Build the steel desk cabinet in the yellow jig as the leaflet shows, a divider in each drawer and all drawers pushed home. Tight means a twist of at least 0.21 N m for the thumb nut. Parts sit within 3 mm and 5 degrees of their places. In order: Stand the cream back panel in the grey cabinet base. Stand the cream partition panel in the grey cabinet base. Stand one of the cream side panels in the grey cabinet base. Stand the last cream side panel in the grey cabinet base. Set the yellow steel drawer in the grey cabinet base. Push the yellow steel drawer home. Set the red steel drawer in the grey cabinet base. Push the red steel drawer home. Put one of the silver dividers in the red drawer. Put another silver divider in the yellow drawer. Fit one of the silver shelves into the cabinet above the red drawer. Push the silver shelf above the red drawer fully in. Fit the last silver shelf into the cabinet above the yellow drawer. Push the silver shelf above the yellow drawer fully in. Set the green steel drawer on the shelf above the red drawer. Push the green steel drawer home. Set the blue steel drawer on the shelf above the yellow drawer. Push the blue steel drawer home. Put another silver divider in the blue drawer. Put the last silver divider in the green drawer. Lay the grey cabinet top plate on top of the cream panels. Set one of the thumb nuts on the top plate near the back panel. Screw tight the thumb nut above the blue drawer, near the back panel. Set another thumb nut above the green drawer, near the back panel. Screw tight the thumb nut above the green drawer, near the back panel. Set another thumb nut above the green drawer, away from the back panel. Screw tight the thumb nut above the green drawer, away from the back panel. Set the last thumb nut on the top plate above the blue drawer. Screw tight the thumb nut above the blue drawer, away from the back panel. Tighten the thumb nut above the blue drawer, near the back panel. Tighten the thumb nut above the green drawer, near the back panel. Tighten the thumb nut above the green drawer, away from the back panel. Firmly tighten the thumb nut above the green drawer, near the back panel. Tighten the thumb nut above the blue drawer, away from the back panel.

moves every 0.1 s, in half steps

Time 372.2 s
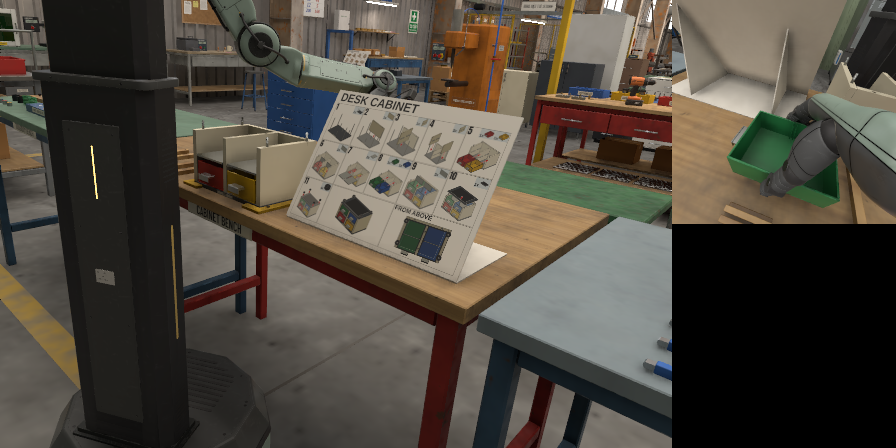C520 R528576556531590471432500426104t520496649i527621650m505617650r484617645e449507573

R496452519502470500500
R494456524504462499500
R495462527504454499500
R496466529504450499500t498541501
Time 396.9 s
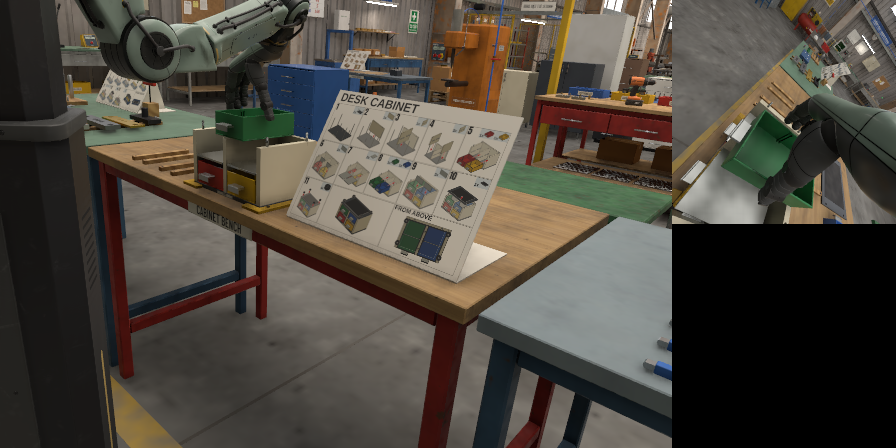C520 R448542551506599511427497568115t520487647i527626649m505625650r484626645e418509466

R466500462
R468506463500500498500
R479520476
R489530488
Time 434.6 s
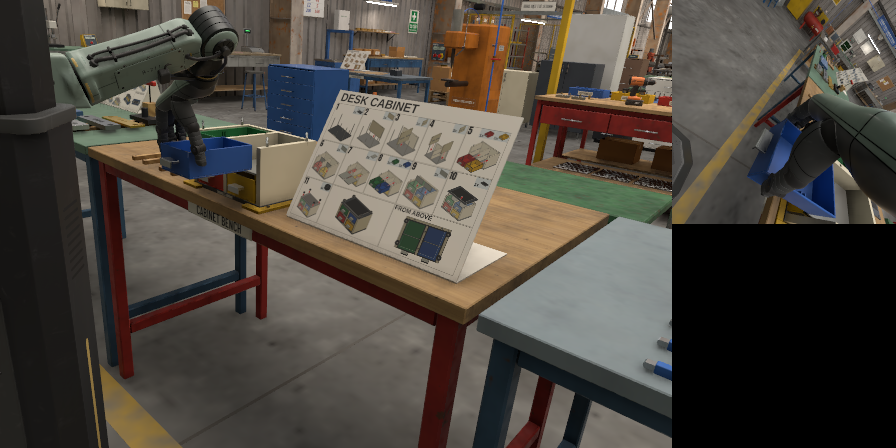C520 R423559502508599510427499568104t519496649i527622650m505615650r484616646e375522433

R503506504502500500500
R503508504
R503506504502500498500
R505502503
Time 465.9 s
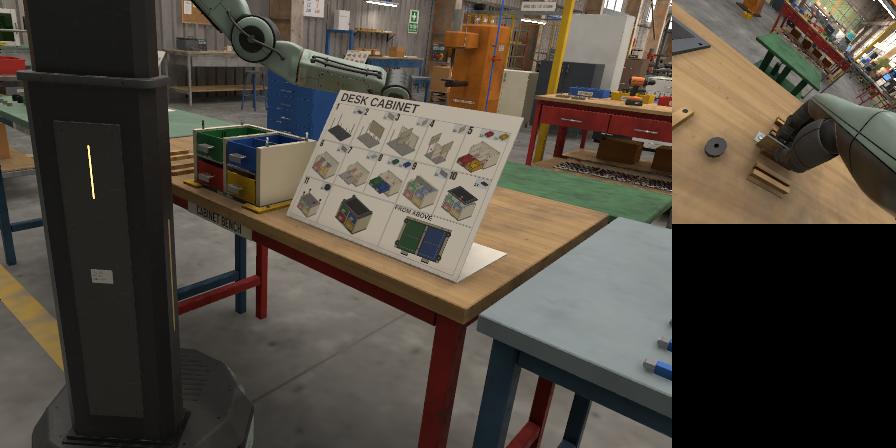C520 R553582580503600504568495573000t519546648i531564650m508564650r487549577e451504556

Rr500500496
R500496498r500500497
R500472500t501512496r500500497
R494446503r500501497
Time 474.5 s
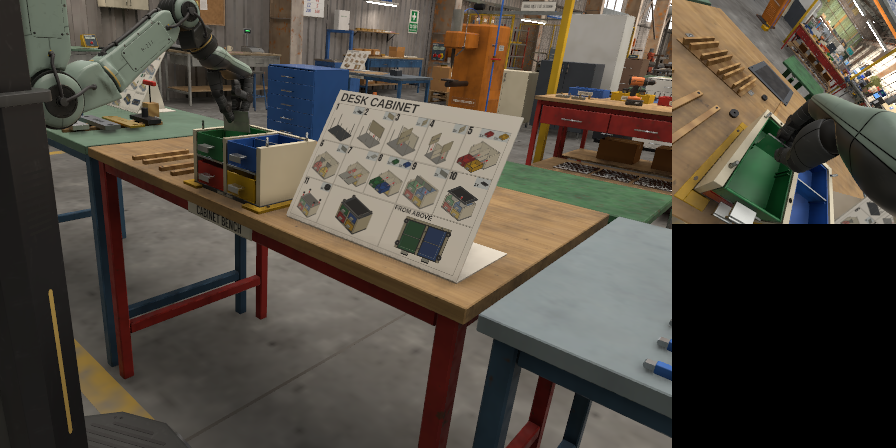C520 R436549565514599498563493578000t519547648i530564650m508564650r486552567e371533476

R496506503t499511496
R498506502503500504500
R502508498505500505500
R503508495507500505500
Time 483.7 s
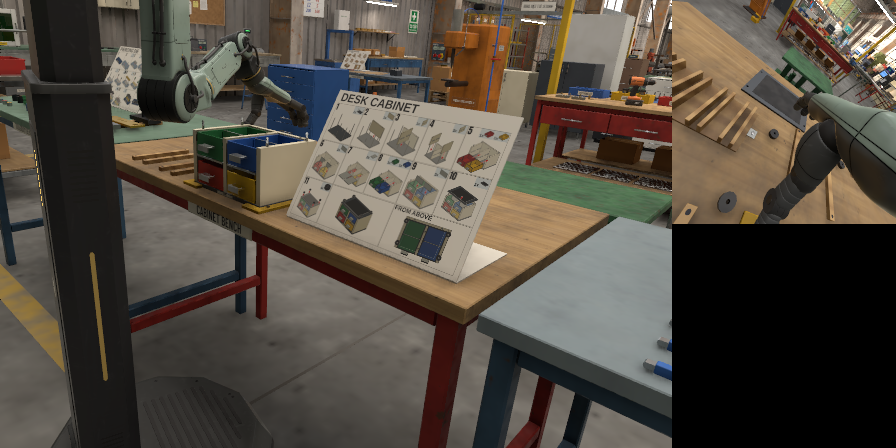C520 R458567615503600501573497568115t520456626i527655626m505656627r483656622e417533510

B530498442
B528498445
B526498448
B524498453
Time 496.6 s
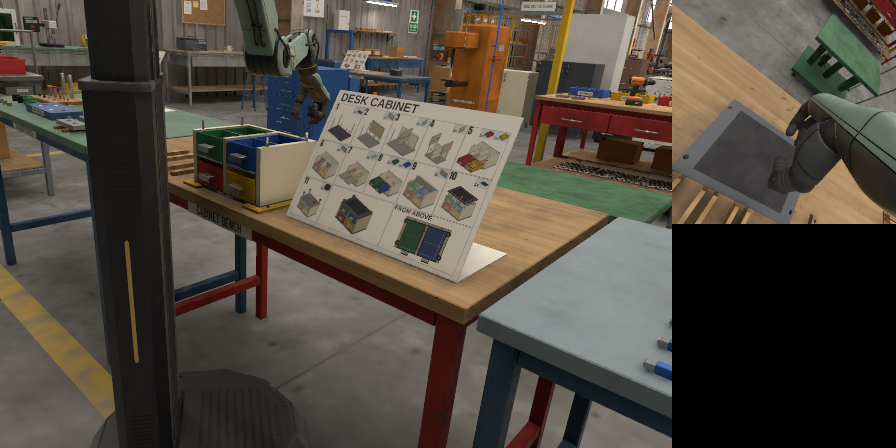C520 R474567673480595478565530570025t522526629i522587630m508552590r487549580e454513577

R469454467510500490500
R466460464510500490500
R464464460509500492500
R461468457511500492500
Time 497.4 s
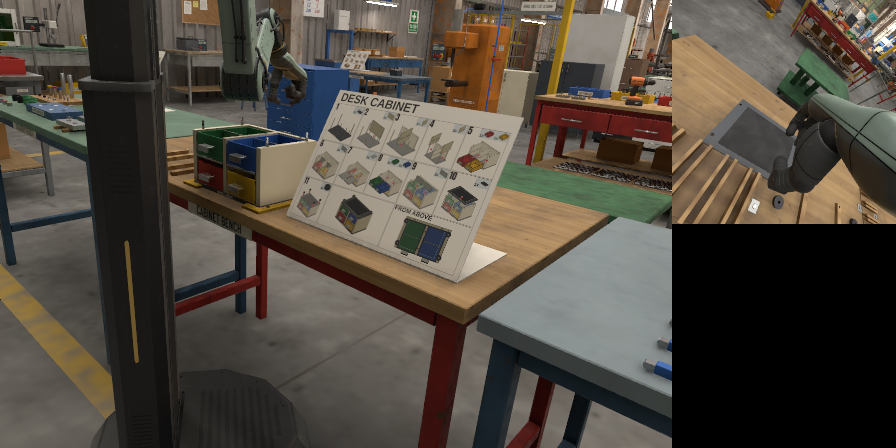C520 R458553656495600495568507573025t522526629i522587630m508552590r487549580e444526554

R466494462507498493500
R474498470505498495500
R484500481504500497500
R490500492
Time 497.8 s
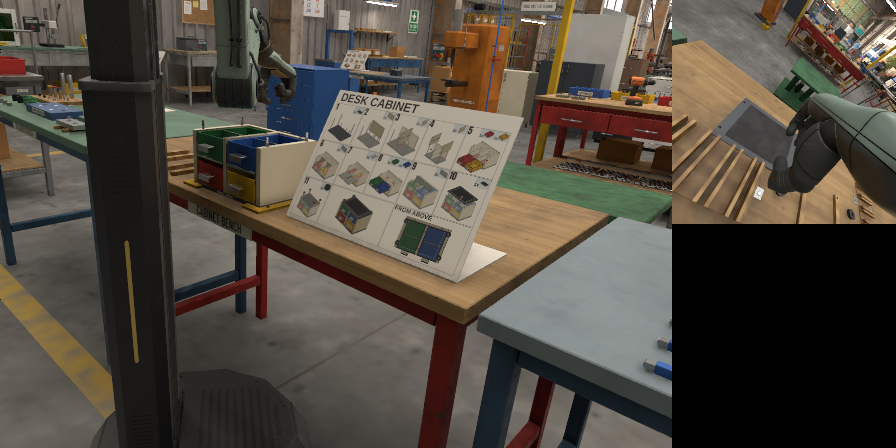C520 R453552649500600500568500574025t522526629i522587630m508552590r487549580e442529545

hold
R500500500
hold
hold
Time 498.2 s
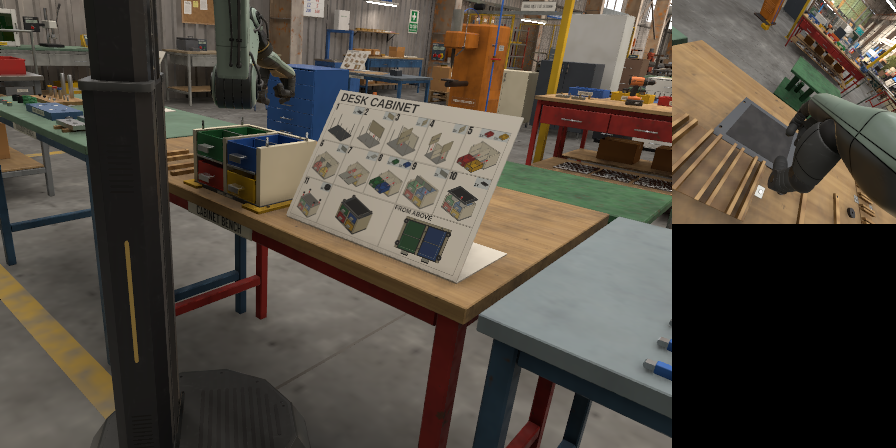C520 R452552649500600500568500574025t522526629i522587630m508552590r487549580e441529545

hold
R503476506
R513460516498500500500
R535492542494500503500
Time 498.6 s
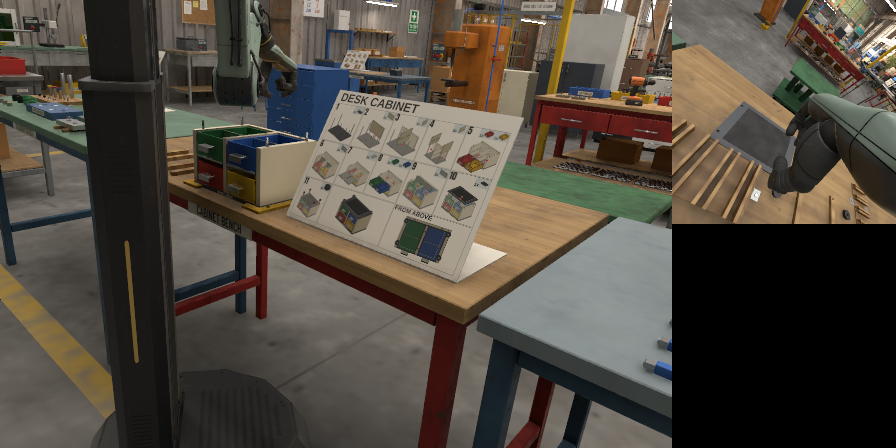C520 R454547652499600499568501574025t522526629i522587630m508552590r487549580e442528549

R556536567493502505500
R566556575491502508500
R566562575491500508500
R562560567493500507500
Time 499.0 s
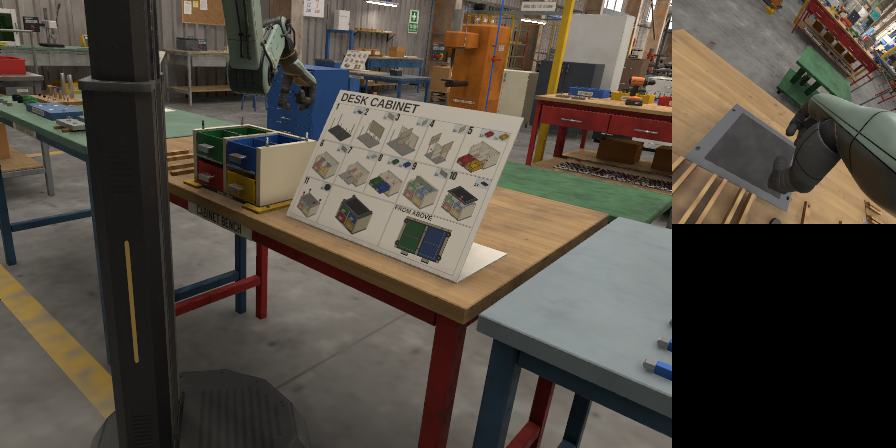C520 R468560668493599491568511573025t522526629i522587630m508552590r487549580e447522563

R557556560495500507500
R549556554497500507500
R541558545497500505500
R536560538497500505500
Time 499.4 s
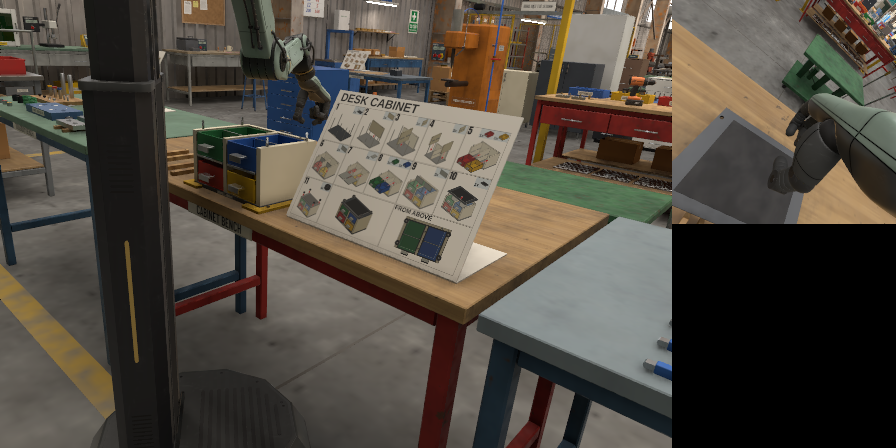C520 R478572679488598486567519572025t522526629i522587630m508552590r487549580e453515576

R528560527
R515560515
R505544503502500500500
R500520500
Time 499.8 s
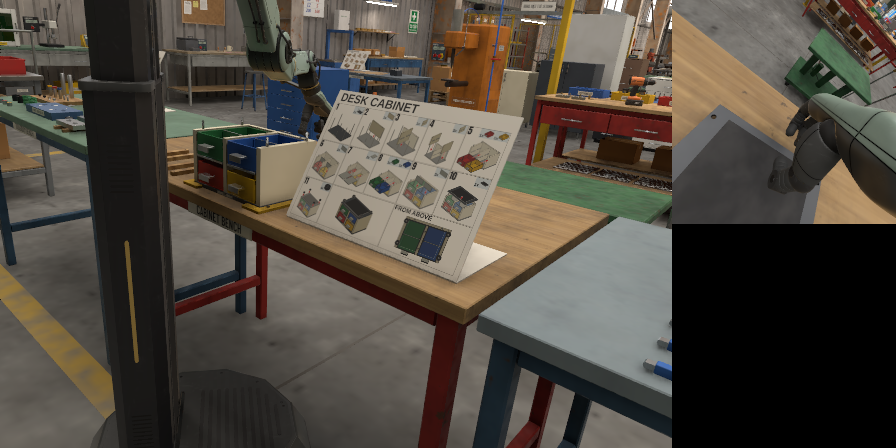C520 R481583682487598485566520572025t522526629i522587630m508552590r487549580e456510581

hold
hold
hold
hold
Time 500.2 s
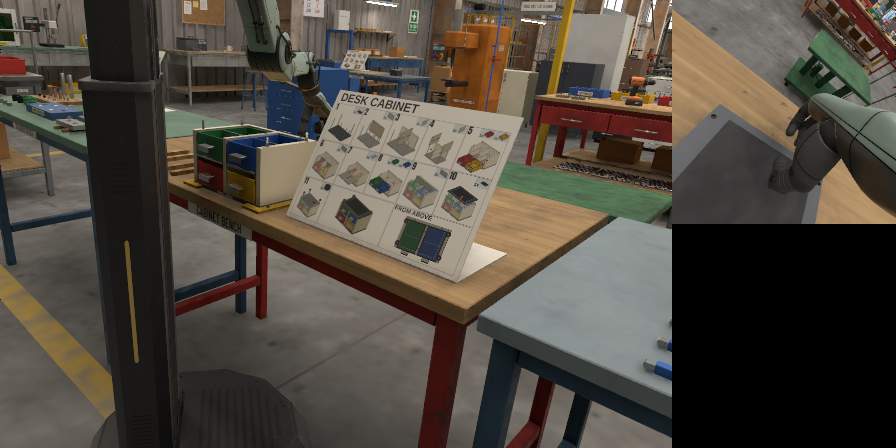C520 R481583682487598486567519572025t522526629i522587630m508552590r487549580e456510581

R500516500
R498534500
R498540500502500500500
R498536498
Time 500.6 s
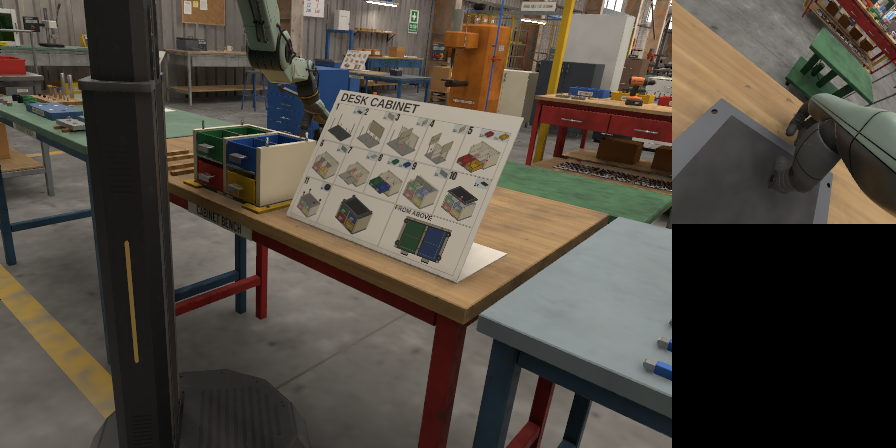C520 R481590682487598486566519572025t522526629i522587630m508552590r487549580e456509582

R494524491
R489510486
R487504484
R489502486
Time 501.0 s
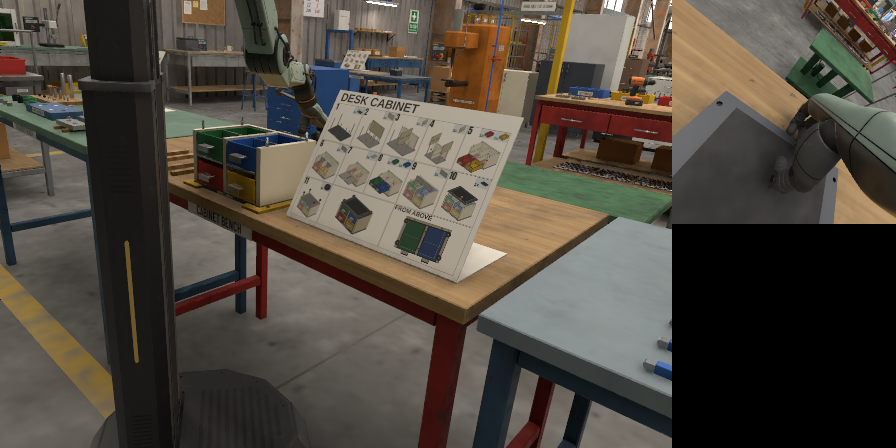C520 R479592680487598487567518572026t522526629i522589630m508552590r487549580e455511580

R489504488
R489506486
Ri501495500
R492506489i501493500
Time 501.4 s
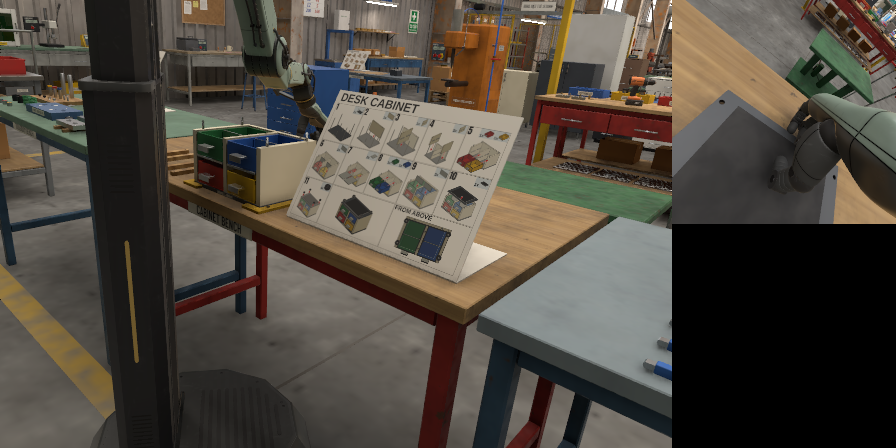C520 R478592679488598488567518572028t522526629i522593631m508552590r487549580e454513578

Ri501491499
Ri501490499
Ri501489499
Ri501488498
Ri501487498
Ri502487497
Ri502486497
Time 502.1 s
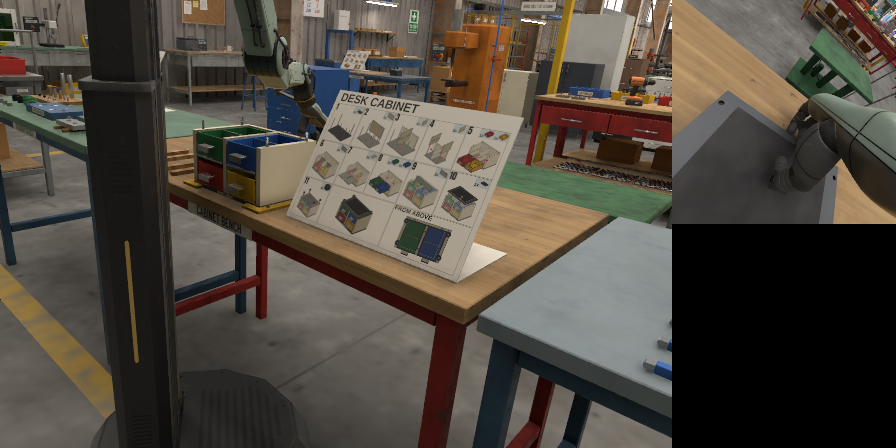C520 R479592679488598488567518572028t522526629i521591631m508552590r487549580e454513578

R491506487i502485497
R491500487493500505500
R492492489489500508500i502484496
R492488489489500508500
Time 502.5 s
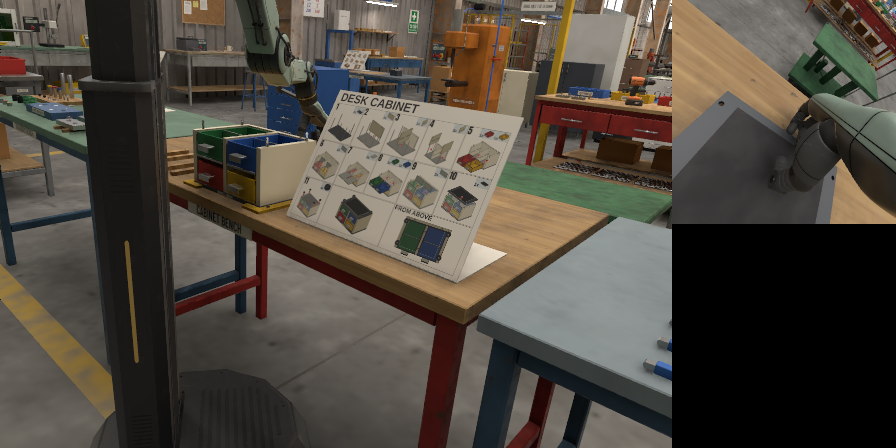C520 R479590679484597483566523572028t522526629i521592632m508552590r487549580e455511580

R492484489489500508500i503482494
R492482489489500508500i503481494
R491480487489500508500i503481493
R489470486489500508500i503481493
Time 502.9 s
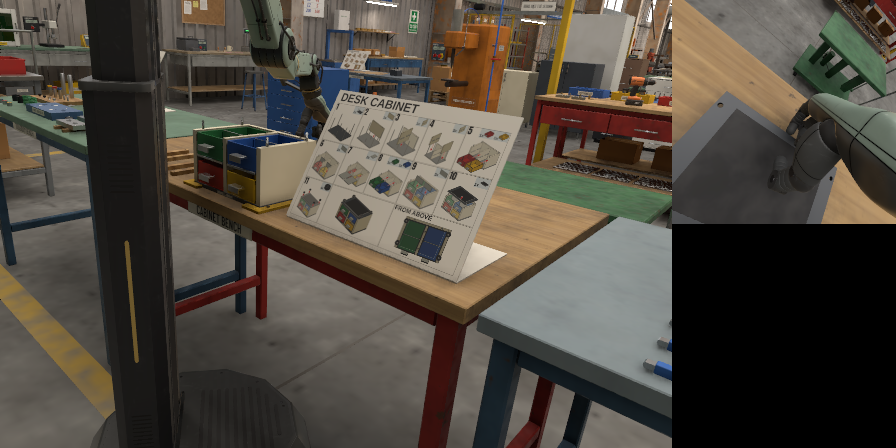C520 R479585679479595477564531570027t522526629i522590631m508552590r487549580e457507584

R484460483491500508500i503480493
R481452477i503481493
R477450474
R471454469498500500500
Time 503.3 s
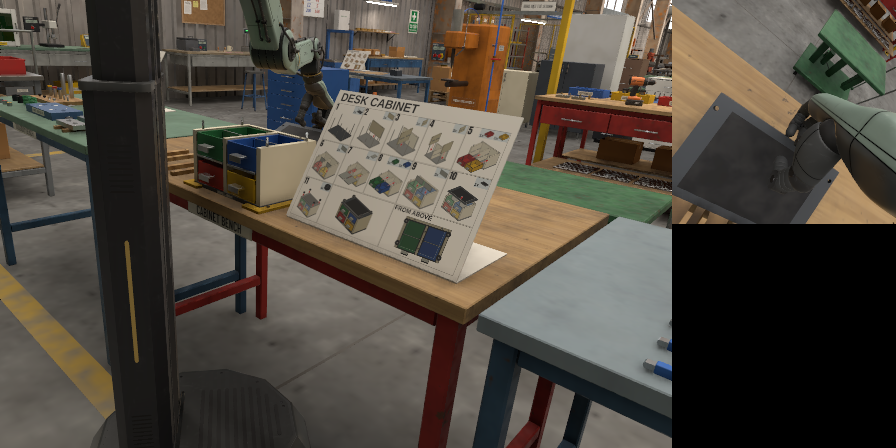C520 R478573677477594477564533569022t522526629i523582626m508552590r487549580e457508583

R467458468502498498500
R462462465503498495500i501491500
R460464461505498493500i500495502
R459468459506498491500i499498504
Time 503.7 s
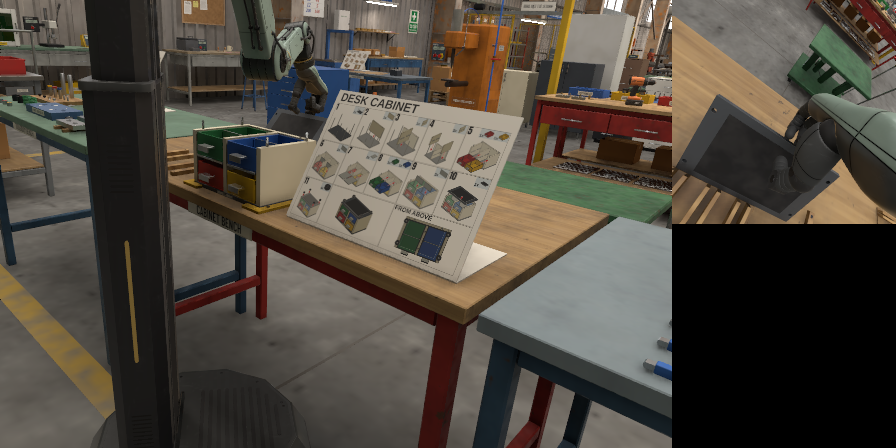C520 R473563673481597482566526571020t522526629i524576625m508552590r487549580e453515575

R459474457506498491500i499501505
R457478455505498493500i499503505
R456482454505498493500i498505504
R456486452506498491500i498505504
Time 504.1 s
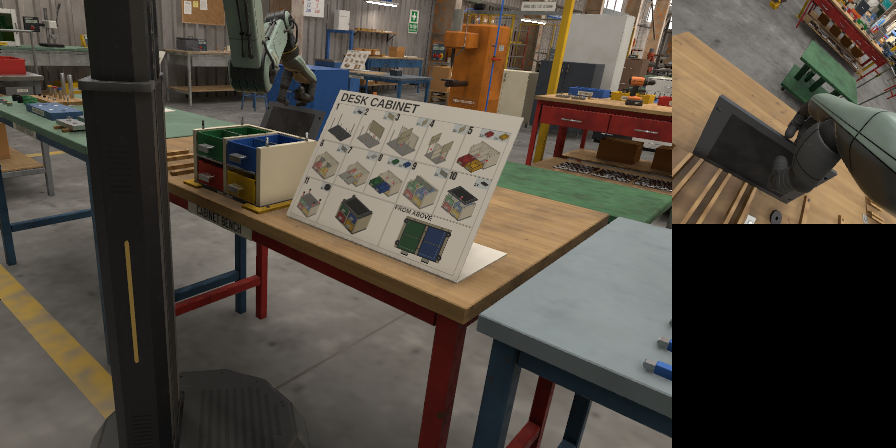C520 R464554664490599491567514573022t522526629i523581629m508552590r487549580e448522565

R456490452506498491500i498505504
R456494452505500493500i499505503
R458498451505500493500
R463502454505498493500i499504502
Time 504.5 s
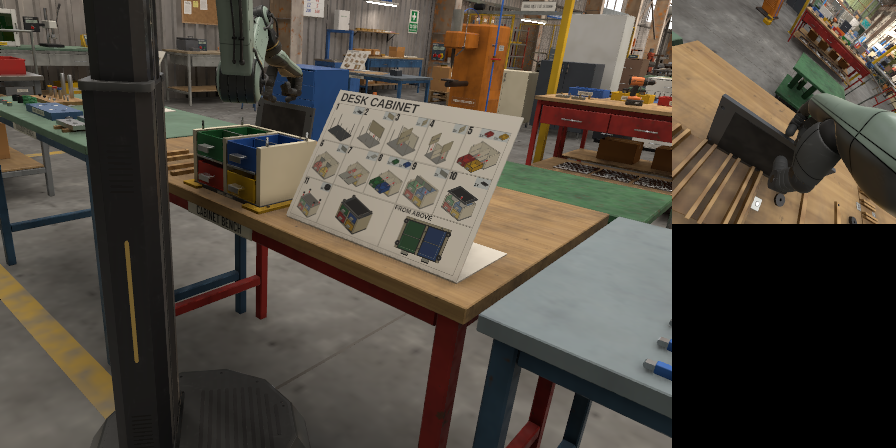C520 R456551654497600498568503574024t522526629i522585630m508552590r487549580e443527553

R468506459505500495500
R476508470501500496500
R484508481500500498500
hold
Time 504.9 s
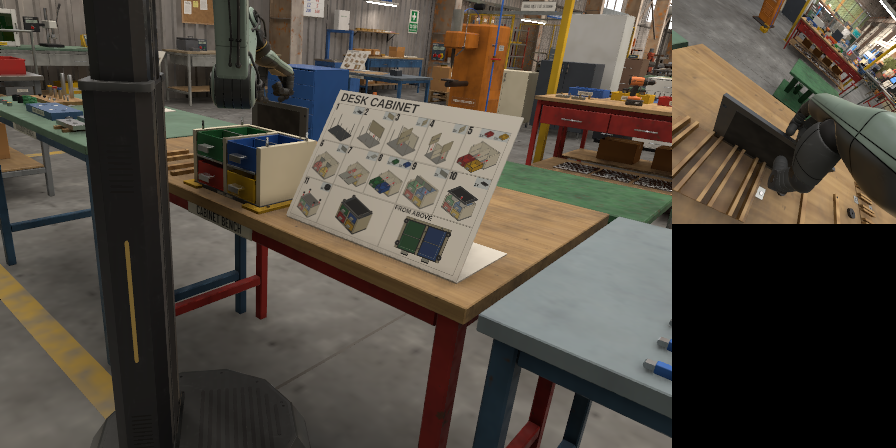C520 R451551649501600502568498574025t522526629i522587631m508552590r487549580e441529545

Ri499502501
R500508498
hold
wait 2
R502508502
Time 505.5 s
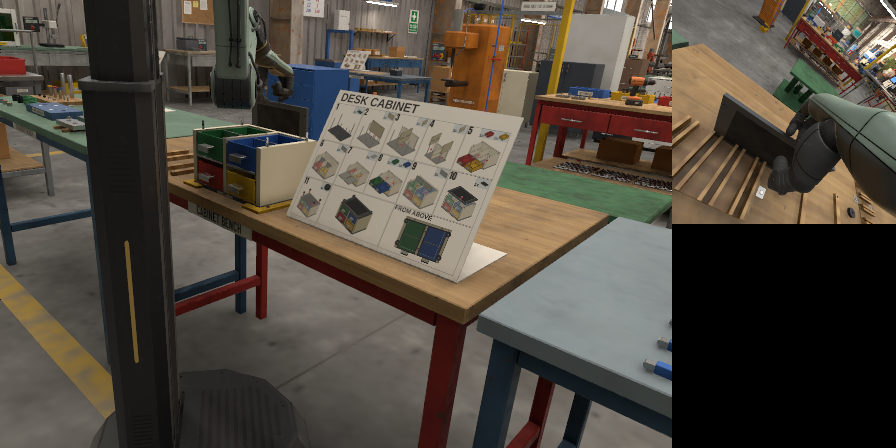C520 R451551649500600502568499574026t522526629i522588631m508552590r487549580e441529545

R505508503i499501501
hold
hold
R500502498i499501501
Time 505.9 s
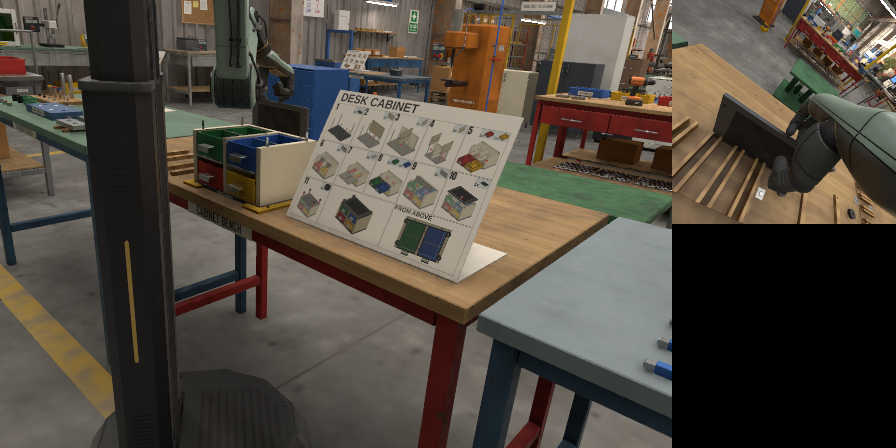C520 R452551650500600501568499574026t522526629i522588630m508552590r487549580e441529545

R500498498
R500492500i500500501
R500484500
R500470500i500499500
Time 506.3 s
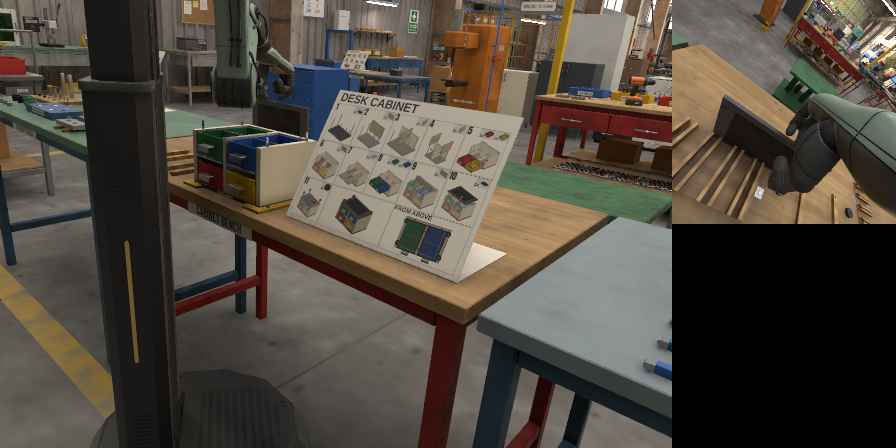C520 R451548650500600501568500574026t522526629i522588631m508552590r487549580e441529546

R500462498i500499499
R500474500
R500492500
hold
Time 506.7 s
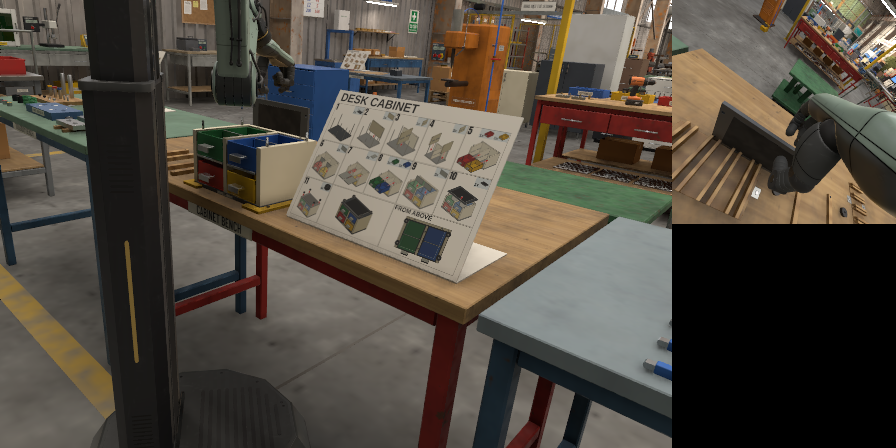C520 R451544649500600501568500574025t522526629i522587631m508552590r487549580e441528549

hold
hold
hold
Rt501499501i500502503m500500501
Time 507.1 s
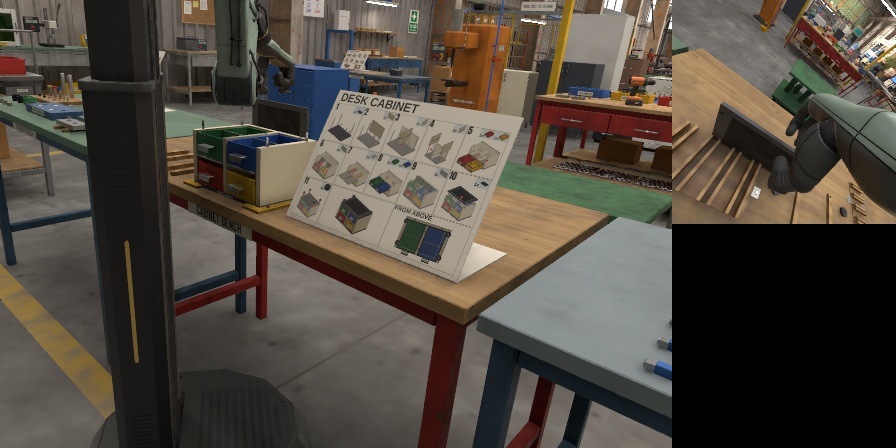C520 R451544649500600500568500574025t522526629i522587631m508552590r487549580e441528549

Rt501493510i500510512m499502515
Rt501479518i503524518m499514539
Rt499469516i504531513m499549553
Rt498471507i506523505m501560540
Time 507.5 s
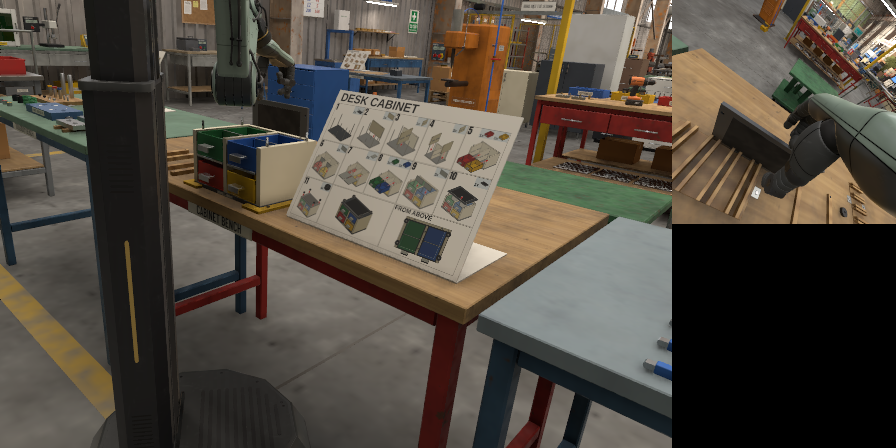C520 R451544649500600500568500574085t522498649i525619650m507584643r487549580e441528549

Rt497484500i506508501m501546518
Rt498494499i505503500m501527502
Rm501515499
hold
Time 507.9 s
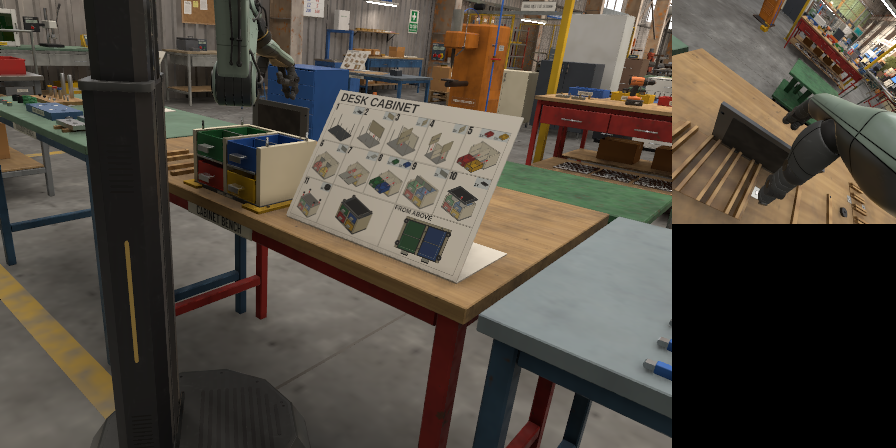C520 R451544649500600500568500574115t519487648i531623650m508624650r487549580e441528549

hold
R502498502i499500500m500499500
R508496511t500503501i500497500m500495500
R514494522t500507501i500493500m500492500
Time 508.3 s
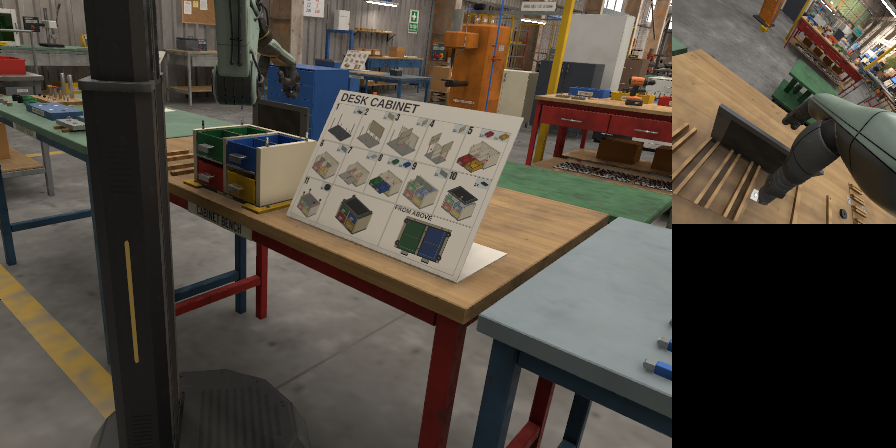C520 R453543651500600500568500574113t519489648i530619651m508622649r487549580e441528550

R517494525t500509501i500492500m500490501
R517494523t500510500i500493498m500490500
R511496512t500510500i500493499m500489500
R502498502500500500500t500510500i500492500m500489500
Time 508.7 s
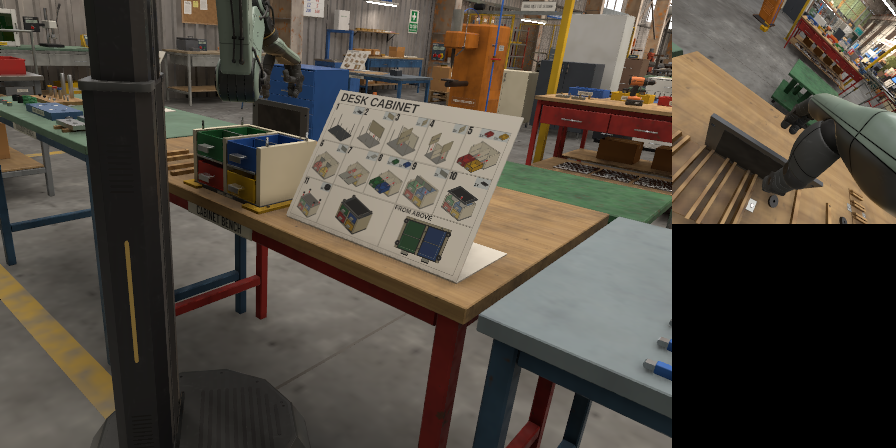C520 R456542655500600500568500574087t520503649i530609650m508608650r487549580e442526554

Rt500510500i500491500m500490500
Rt500511500i500490500m500490500
Rt500510500i500489500m500490500
Rt500510500i500489500m500489500
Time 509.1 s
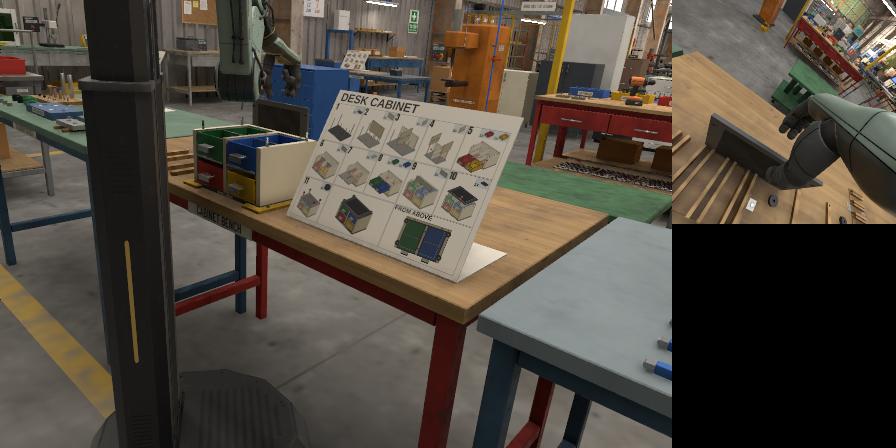C520 R455542655500600500568500574061t520516649i530595650m508595650r487549580e442526554

Rt500509500i500489500m500489500
Rt500509500i500490500m500489500
Rt500509500i500495500m500495500
Rt500503500i500495500m500496500
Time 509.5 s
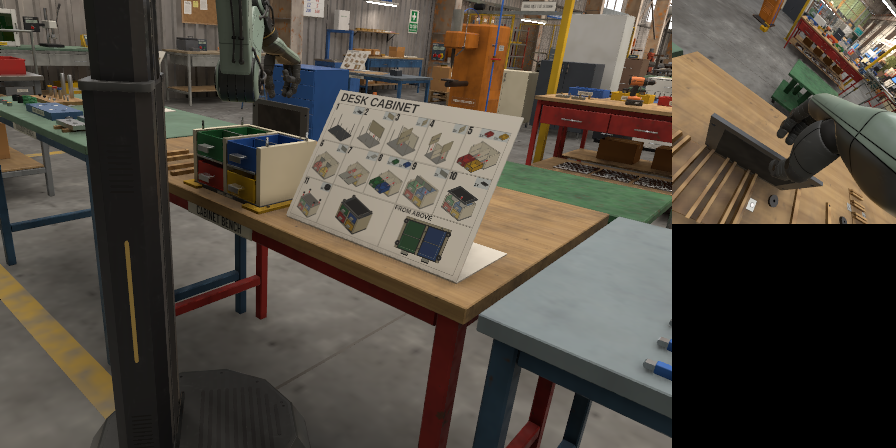C520 R455542655500600500568500574039t520527649i530585650m508584650r487549580e442526554

Rt500504500
Rt500504499m500497499
Rt500502500m500499500
Rt500503500i500498500m500499500
Rt500501500i501500500m500501500
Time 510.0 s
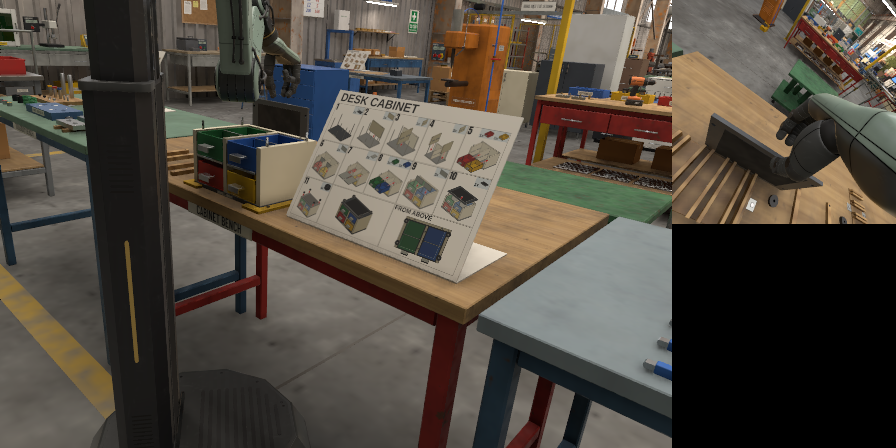C520 R455542655500600500568500574031t520531649i530581650m508581650r487549580e442526554

hold
R500506500i500501500
R502526500
R502544500
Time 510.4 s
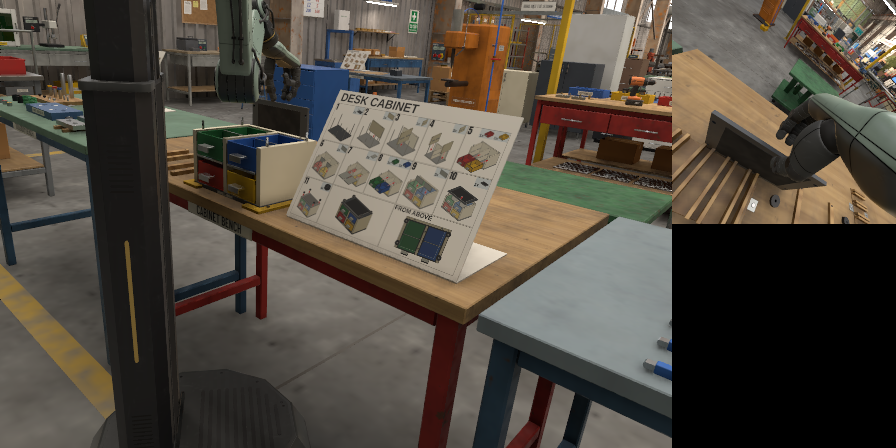C520 R456546655500600500568500574032t520531649i531582650m508582649r487549580e442527553

R500546500
R500538500
R500522500
hold
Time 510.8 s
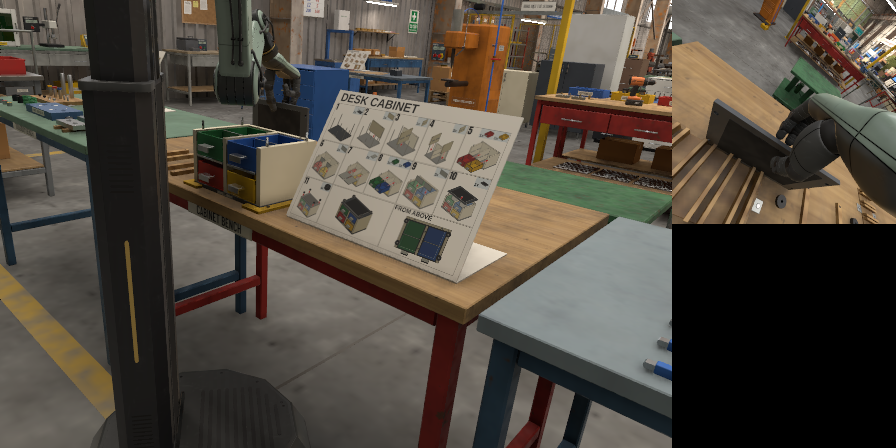C520 R456553655500600500568500574032t520531649i531582650m508582649r487549580e442528550

hold
Rt500502500i500498500m500499500
Rt500504500i500495500m500496500
Rt500504500i500495500
Rt500504500i500494500m500496500
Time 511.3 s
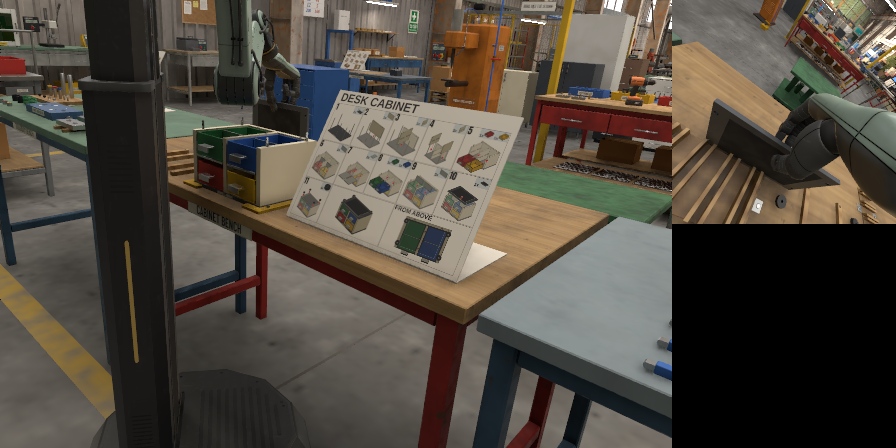C520 R456553655500600500568500574024t520535649i531577650m508578649r487549580e442528550

Rt500504500i500494500m500496500
Ri500494500m500496500
Rt500504500i500494500m500496500
Rt499504500i500494500m500496500
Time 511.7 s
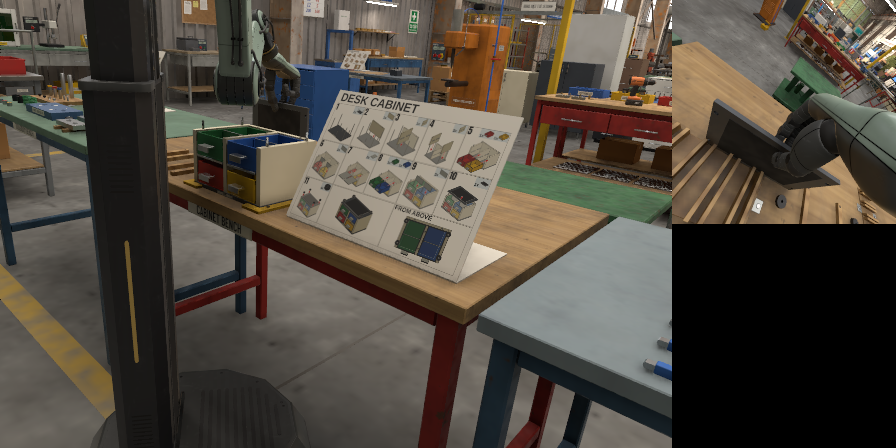C520 R456553655500600500568500574013t520539649i531569650m508573650r487549580e442528550

Rt499504500i500494500m500496500
Rt500504500i500494499m500496500
Rt500499500i500499499m500496500
Rm500496500
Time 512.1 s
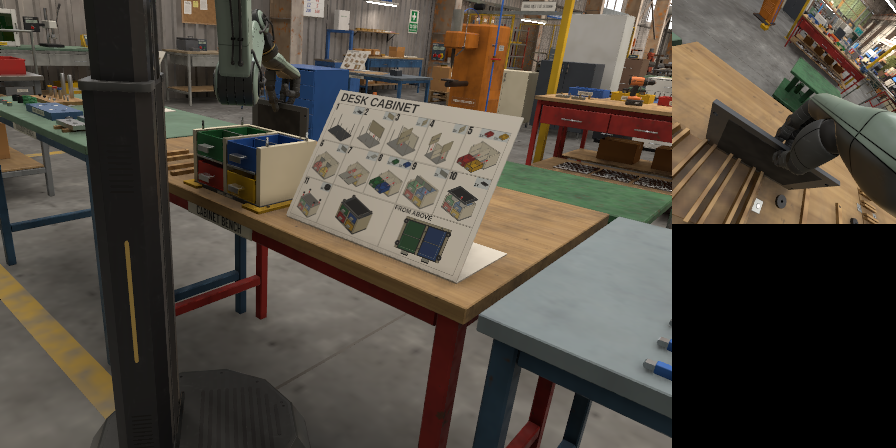C520 R456553655500600500568500574008t519540649i531566650m508568650r487549580e442528550

Rm500495500
Rm500495500
Rt500502500m500501500
Rt502519494i498493497m500495496r500500498
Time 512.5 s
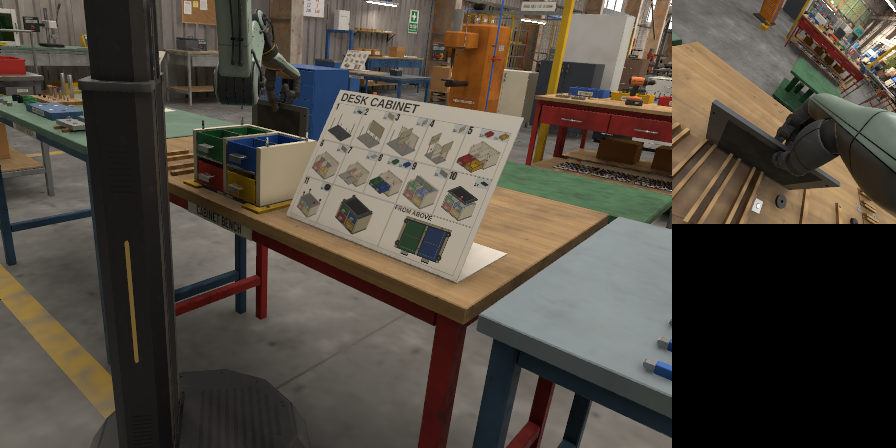C520 R456553655500600500568500574007t519540649i531566650m508566650r487549580e442528550

Rt504533487i497486494m499487492r500500496
Rt505539481i496481491m498481489
Rm498482490r500500496
Rt505537482m497482490r500500497
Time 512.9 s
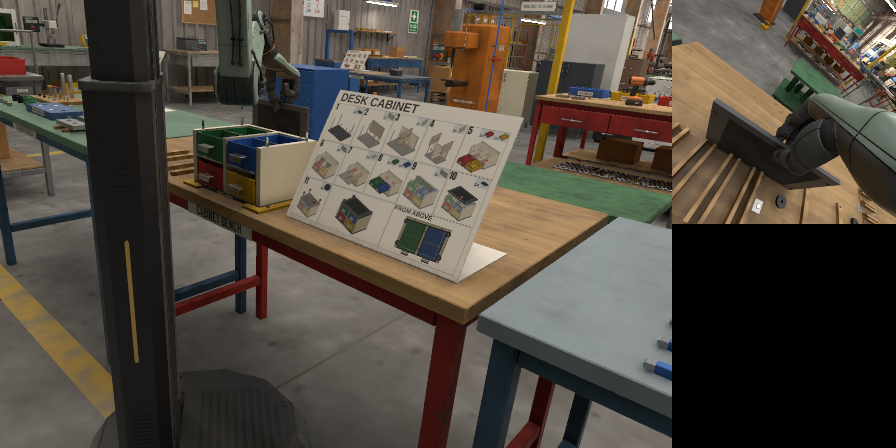C520 R456553655500600500568500574003t520544648i532565649m507565649r487549574e442528550

Ri495481492r500500497
Rr500501497
hold
R500492500r500501497
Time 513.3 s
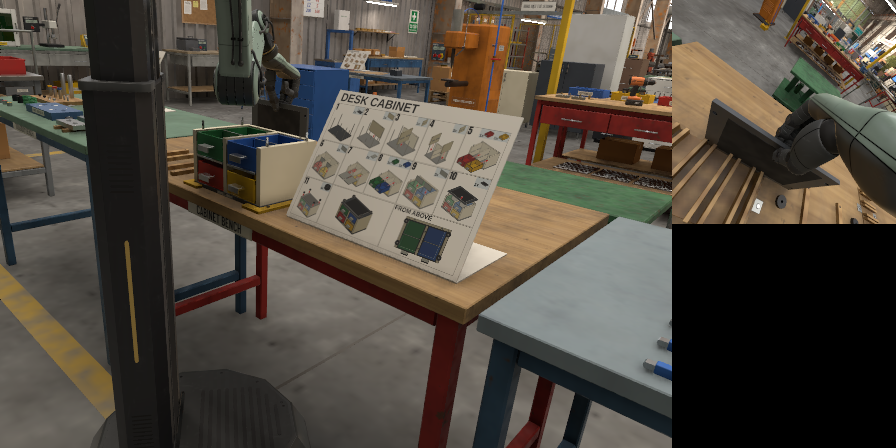C520 R456553655500600500568500573003t521543648i532565650m512565649r487550571e442528550

R500470500
R502442502r500501497
R502426502498494500500
R500426500498486500500
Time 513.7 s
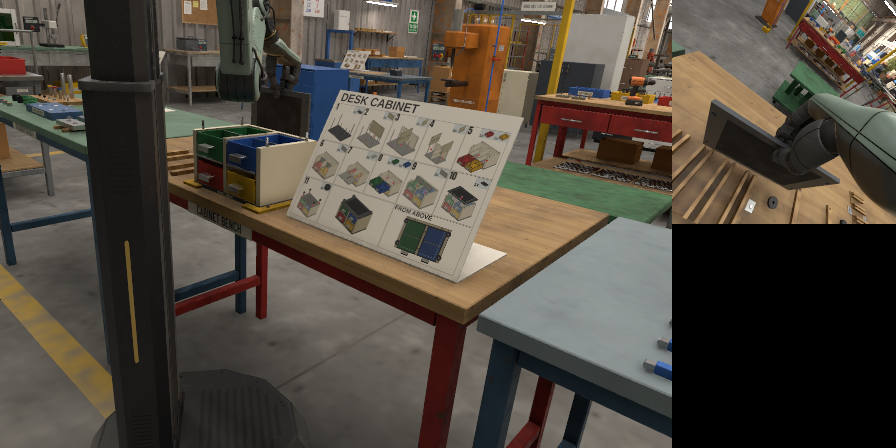C520 R456541655500600500565500576003t521543648i532565650m512565649r487551568e442526554

R497448496498476502500
R496474491498466502500
R495490487498462500500
R493492487498462500500
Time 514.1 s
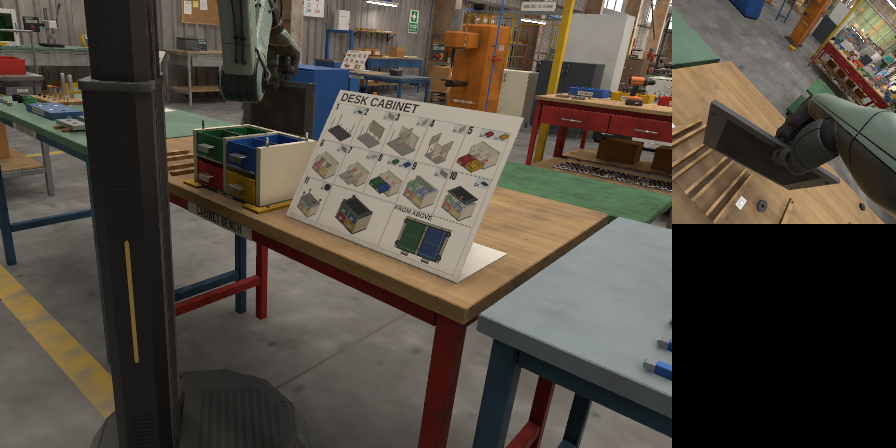C520 R455536653500600498544502590003t521543648i532565650m512565649r487551568e444526554

R492492489498462502500
R492494489498462502500
R491496487500462500500
R493496485500462500500m495481489r499501500
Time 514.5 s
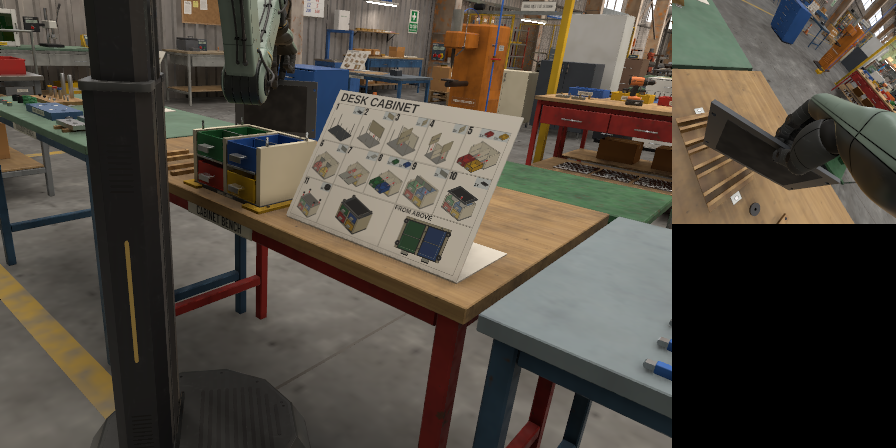C520 R453535651500600498515502599003t521543648i532565650m511565649r487551568e446527552

R493496485500462500500
R493494487500462502500
R491494487498462502500
R491494487500462500500t506537482m500482490
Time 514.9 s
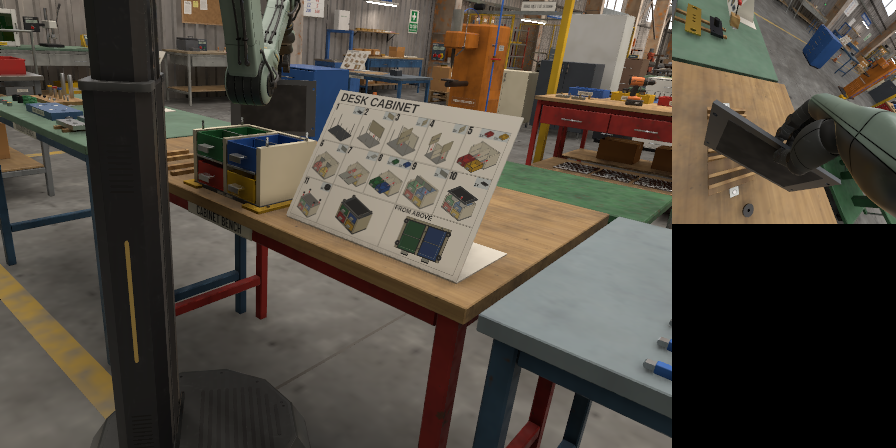C520 R451535648501600498485502599003t519543648i532565650m506565649r486552568e449527551

R491494487500462500500
R493496485500462502500
R493496485500462502500t505538482i495481491m505485492
R493496485500462500500
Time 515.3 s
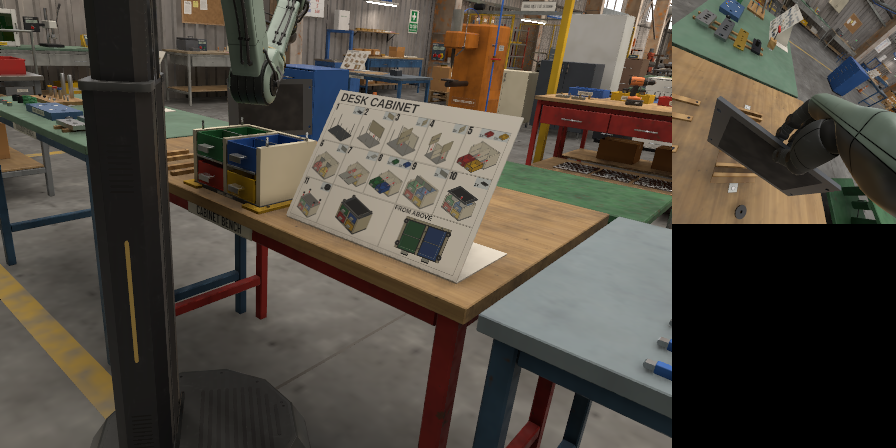C520 R449534645501600499456502590003t522543648i532565650m508564649r486552568e451527552

R493496485500462502500
R493498485500464502500t502538482m496484491
R493502487500464502500
R493510487500464502500
